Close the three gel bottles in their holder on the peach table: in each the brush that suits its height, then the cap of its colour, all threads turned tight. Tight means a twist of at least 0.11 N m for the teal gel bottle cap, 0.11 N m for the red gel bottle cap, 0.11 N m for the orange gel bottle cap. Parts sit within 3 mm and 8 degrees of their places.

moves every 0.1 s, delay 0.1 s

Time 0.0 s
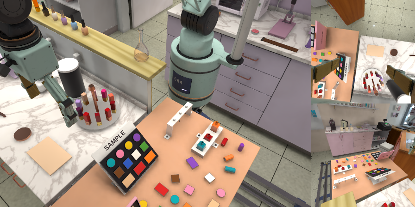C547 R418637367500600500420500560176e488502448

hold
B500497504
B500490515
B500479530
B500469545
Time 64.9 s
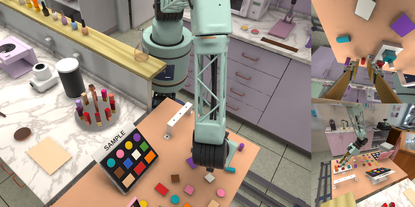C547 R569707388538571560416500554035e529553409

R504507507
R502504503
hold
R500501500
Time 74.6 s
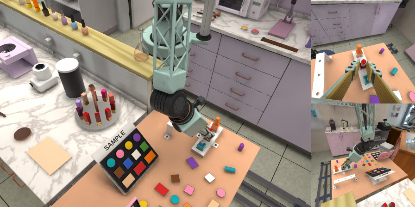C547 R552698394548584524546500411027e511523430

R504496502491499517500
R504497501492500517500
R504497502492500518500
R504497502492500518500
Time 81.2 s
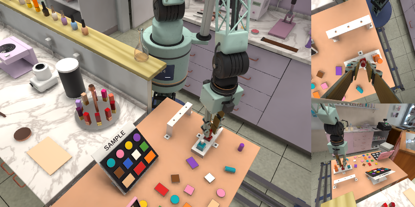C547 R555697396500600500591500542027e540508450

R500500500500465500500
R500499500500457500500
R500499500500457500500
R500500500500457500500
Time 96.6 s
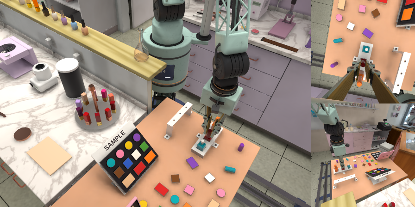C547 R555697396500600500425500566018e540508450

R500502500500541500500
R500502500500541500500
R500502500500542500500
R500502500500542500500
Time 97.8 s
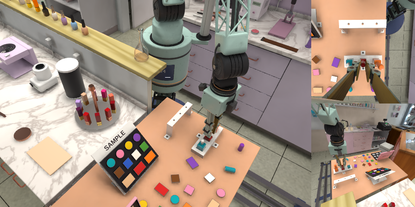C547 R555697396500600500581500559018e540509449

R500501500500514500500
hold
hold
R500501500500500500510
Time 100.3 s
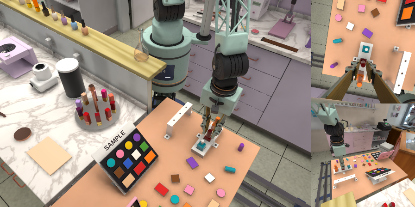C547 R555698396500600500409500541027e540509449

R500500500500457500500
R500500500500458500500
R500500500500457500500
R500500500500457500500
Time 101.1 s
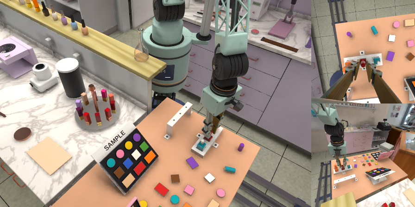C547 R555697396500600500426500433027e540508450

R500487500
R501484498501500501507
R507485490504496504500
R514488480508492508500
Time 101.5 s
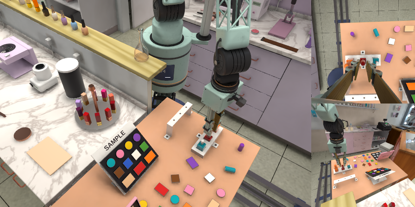C547 R556691395498600502428500430027e540506452

R518493474510490511500
R520496472510490512500
R520499471509490512500
R520501471508489512500
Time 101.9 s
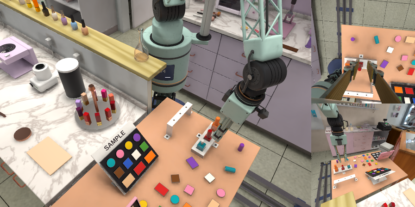C547 R564689383482597514439500421034e552517443

R520502471508489512500
R520502471507489513500
R520504471506489513500
R519505472506489513500
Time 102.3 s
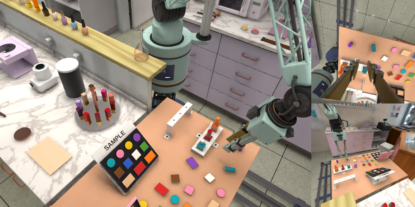C547 R572689372463591521452501412034e566533433

R519509472505489514500
R517515474505489515500
R515521478504489515500
R511527482504489514500
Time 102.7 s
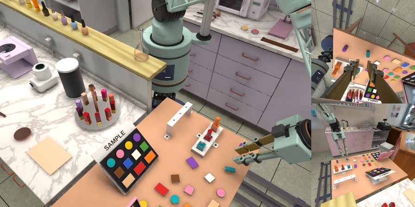C547 R579694361444580522465501406034e581554425

R507526489502490512500
R503522495501492510500
R501513499500495506500
hold
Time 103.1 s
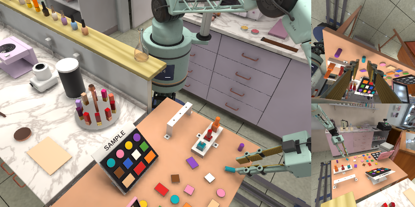C547 R581702358432571518475501403034e590569422

hold
hold
R496504500
R492508502
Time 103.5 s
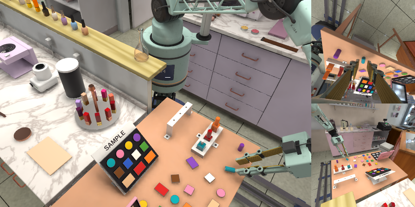C547 R581703358431571517475500403034e590569422

R489512503
R488513503
R490511502
R493507502
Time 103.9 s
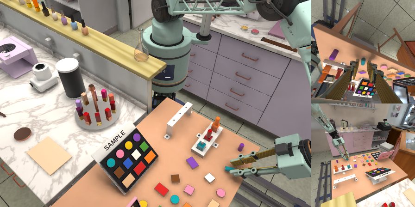C547 R576708359431571517475500403034e589570420

R497503501
R499501500
hold
hold
R500500500500499500481
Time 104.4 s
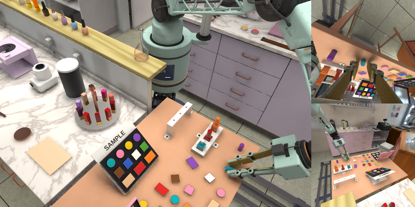C547 R575709360432571517475500403034e588570420

hold
hold
hold
hold
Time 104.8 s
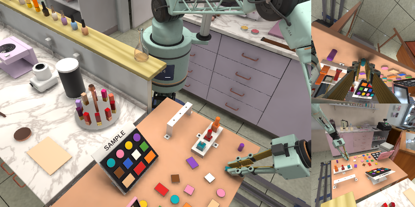C547 R575709360431571517476500403018e589570420

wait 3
R500496500
R500491500500500499500
R500485500498497493500
R499482501497493486500
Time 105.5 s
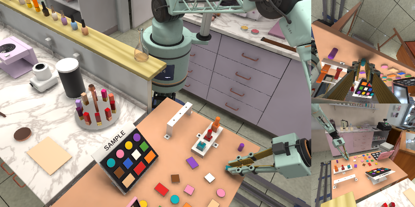C547 R576706359433573515478500403018e587565422

R497478502496491482500
R497478502497491481500
R495479503498492481500
R493480504499492480500
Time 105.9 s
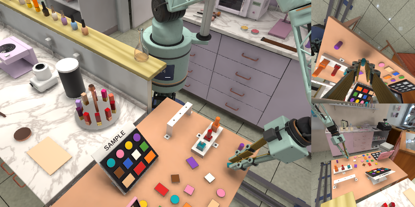C547 R574697361452588504491499400018e575541432

R490482506499491480500
R488484507500491481500
R487486509501492481500
R485489508502492481500
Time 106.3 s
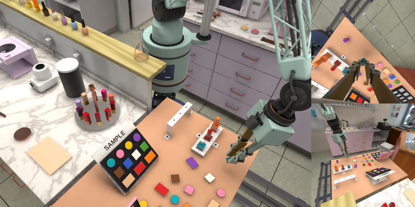C547 R570691363476597498504499400018e558523440

R483492510503492480500
R482494510503492481500
R482497510504492481500
R483498511504491481500
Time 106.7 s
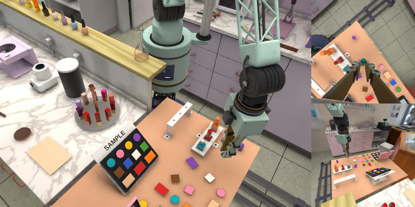C547 R563688368502600500516499401018e541514443

R482500510505491482500
R483500510505492482500
R484500510506492482500
R483500511506491481500
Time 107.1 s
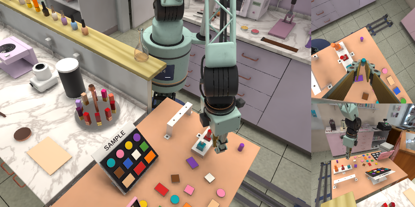C547 R555688372525596507528499404018e525514440

R482500511507491481500
R482501511508491482500
R483501511508491482500
R483501511509491482500
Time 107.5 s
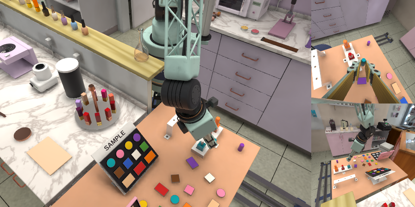C547 R548687377546587520541499409018e510521432

R482502512509490482500
R483504511510490483500
R489505508508494488500
R495506503
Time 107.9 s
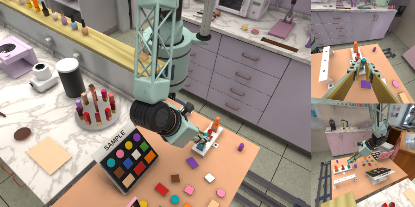C547 R541689381560572535551499414018e498533422

R500504502502499498500
hold
hold
hold
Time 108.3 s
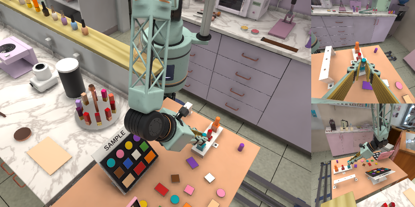C547 R541690381561571537552500414018e498535420

R500502500
R501504500
R501506500
R500508500
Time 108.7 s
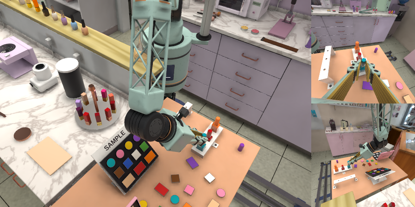C547 R541691381561571537552500414018e498536420

R499508499
R499507499
R501504499
hold
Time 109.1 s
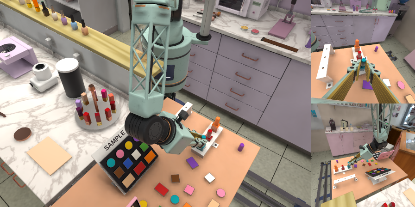C547 R541694381561570537552500414018e497538418

R501501501
R501501502
R500501502
R499501501
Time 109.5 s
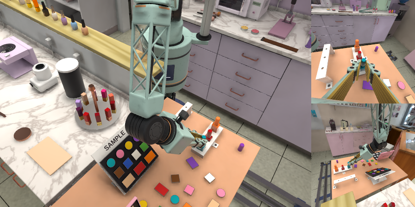C547 R541694381561571536551500414018e498538418

R499503500
R500505499
hold
hold
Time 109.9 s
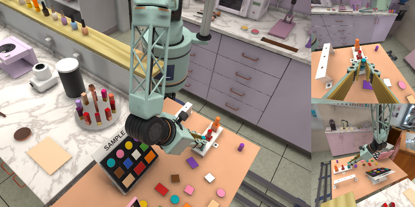C547 R541695381561570537552500414018e497539418

R501501500499500500509
hold
hold
hold
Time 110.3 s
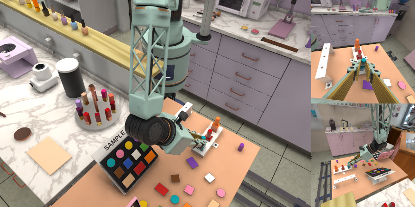C547 R541695381561570537552500414028e497539418

R500500500
hold
hold
hold
R501499501496500507500
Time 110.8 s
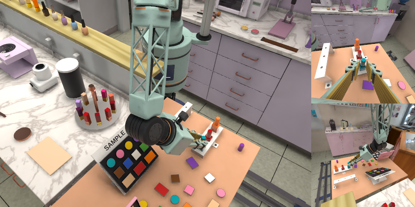C547 R541695381561571536552500414027e497539418

R503499502493500513500
R505496504491500516500
R503498501490500517500
R503497502490500517500
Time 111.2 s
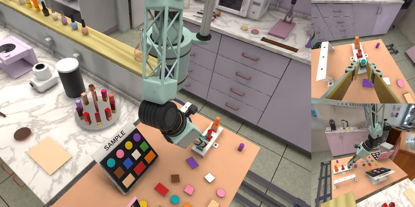C547 R542695382546584528551500414027e506527427

R504496502490500517500
R503497502491500517500
R504496502491499517500
R504497502491499518500
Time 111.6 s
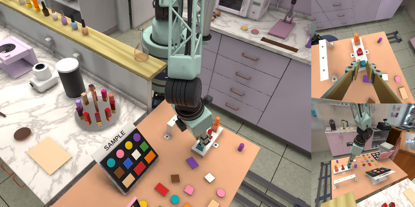C547 R544694383526595515551500414027e518516437

R504497502490500518500
R504497503490500517500
R504497502491500515500
R503498500494500510500
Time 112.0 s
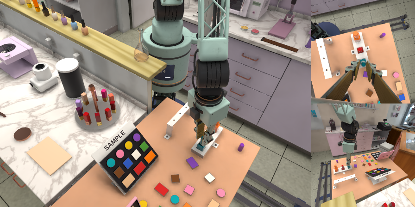C547 R545692384504600502551499414027e530509446

hold
R499500500
R500500501501499501500
hold
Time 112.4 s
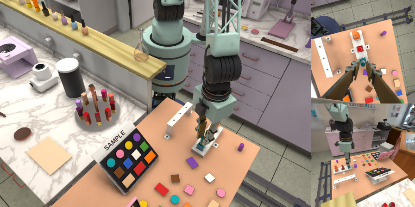C547 R546692384500600500552500414027e533509448

hold
R500501500500500500488
hold
hold
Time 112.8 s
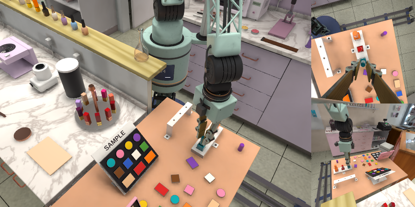C547 R546692384500600500552500414019e533509448

hold
hold
hold
R500500500500517500500
R500500500500534500500
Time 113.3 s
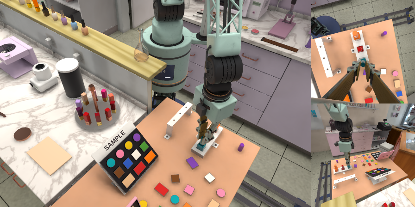C547 R546692384500600500550500414018e533509447

R500501500500542500500
R500501500500542500500
R500502500500542500500
R500502500500542500500
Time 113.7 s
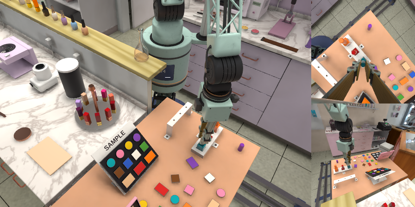C547 R546692384500600500492500400018e533509447

R500502500500542500500
R500502500500542500500
R500502500500542500500
R500502500500542500500
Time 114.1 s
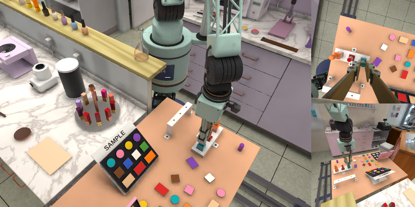C547 R546692384500600500436500423018e533509447

R500502500500542500500
R500502500500542500500
R500502500500542500500
R500502500500542500500
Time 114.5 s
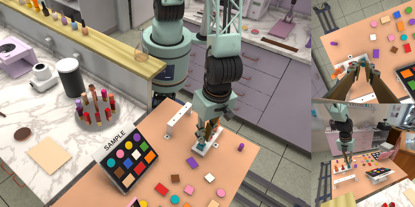C547 R546692384500600500404500474018e533509447

R500502500500542500500
R500502500500541500500
R500502500500541500500
R500502500500542500500
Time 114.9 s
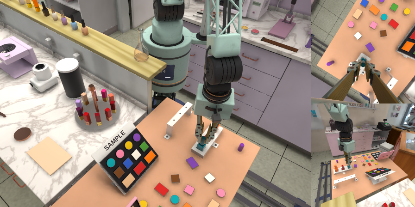C547 R546692384500600500406500533018e533509447

R500502500500542500500
R500502500500542500500
R500502500500542500500
R500502500500542500500
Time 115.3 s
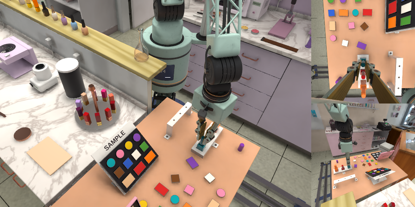C547 R546692384500600500442500582018e533509447

R500502500500542500500
R500502500500542500500
R500502500500542500500
R500502500500542500500
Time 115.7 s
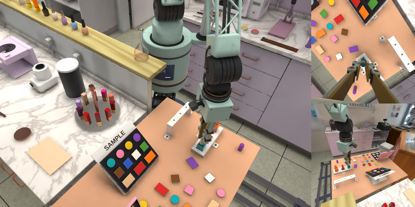C547 R546693384500600500500500600018e533509447

R500502500500542500500
R500502500500542500500
R500502500500541500500
R500502500500541500500
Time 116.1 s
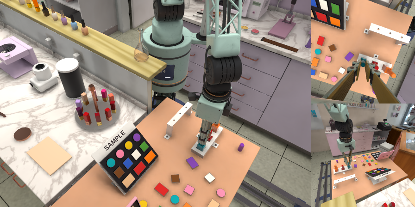C547 R546693384500600500557500582018e533509447

R500502500500542500500
R500502500500540500500
R500502500500525500500
R500502500500509500500
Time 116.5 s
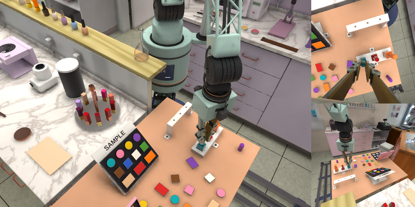C547 R546693384500600500593500538018e533509447

hold
hold
R500502500500500500510
R500502500500500500509
hold
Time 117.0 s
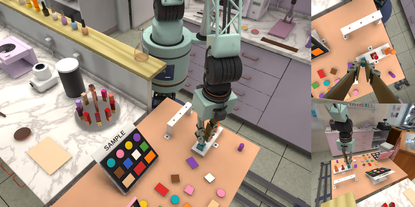C547 R546693384500600500594500534019e533509447

hold
hold
hold
hold
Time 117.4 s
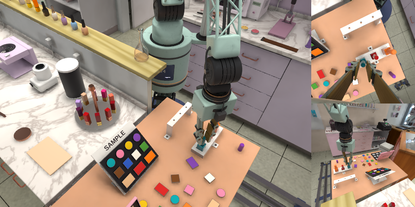C547 R546693384500600500594500535027e533509447

hold
R500500500500482500500
R500500500500465500500
R500500500500457500500
R500500500500457500500
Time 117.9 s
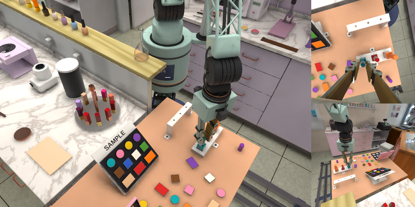C547 R546693384500600500578500563027e533509447

R500500500500457500500
R500499500500457500500
R500499500500457500500
R500500500500457500500
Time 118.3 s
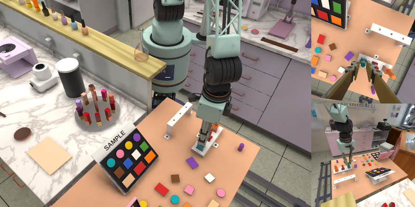C547 R546693384500600500526500597027e533509447

R500501500500457500500
R500500500500457500500
R500499500500457500500
R500500500500457500500
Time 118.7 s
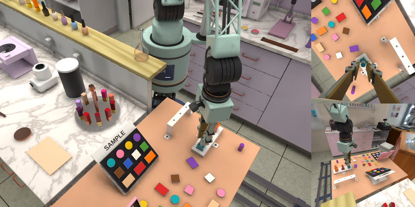C547 R546693384500600500464500593027e533509447

R500500500500457500500
R500500500500457500500
R500500500500457500500
R500500500500457501500
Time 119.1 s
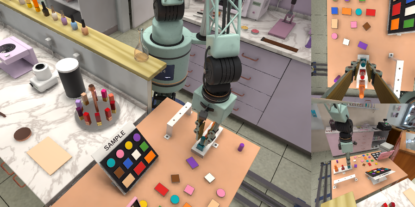C547 R546693384500600500416500554027e533509447

R500500500500457501500
R500499500500457500500
R500500499500457500500
R500500500500457500500
